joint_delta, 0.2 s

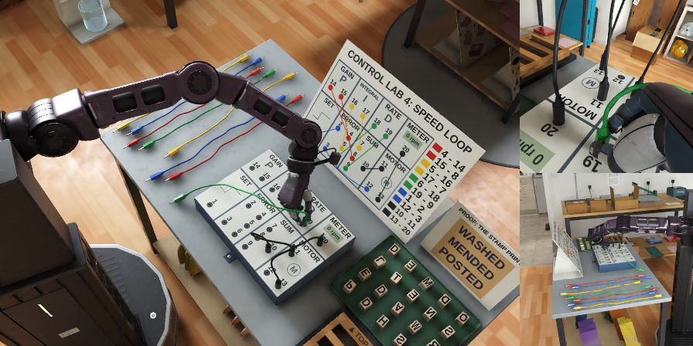R joints -12 97 -126 54 4 65 -32, -214 -618 75, -45 -20 -87, -43 90 2, 0, tips 15 35 103, 14 53 106, 6 38 53, -8 37 47, -18 35 43. Torso joints 582. Base. Camera -690 -292 1170, 49 -21 -85, -39 -92 1

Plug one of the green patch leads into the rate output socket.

R501478493477519505499500t503533477i508460474m500500500r500500500l501500501 B500500500
